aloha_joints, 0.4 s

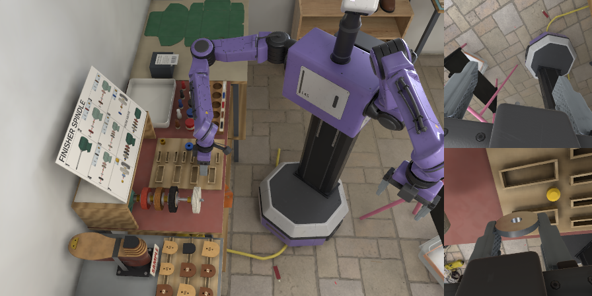R joints 86 53 79 103 54 84 -102, 529 -226 97, 15 1 -99, -76 -64 -12, 47. L joints 162 -16 -48 88 60 -112 -8, 424 413 492, 0 0 -100, 0 -100 0, 94. Torso joints 793. Camera 1018 396 1347, -40 -42 -82, -69 73 -4
[2.827, -0.281, -0.838, 1.528, 1.055, -1.950, -0.143, 1.00, 1.503, 0.925, 1.382, 1.790, 0.937, 1.470, -1.777, 0.50, 0.793]

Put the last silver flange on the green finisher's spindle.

[2.826, -0.281, -0.838, 1.528, 1.055, -1.949, -0.144, 1.00, 1.472, 0.623, 1.432, 1.580, 0.928, 1.401, -1.641, 0.38, 0.793]
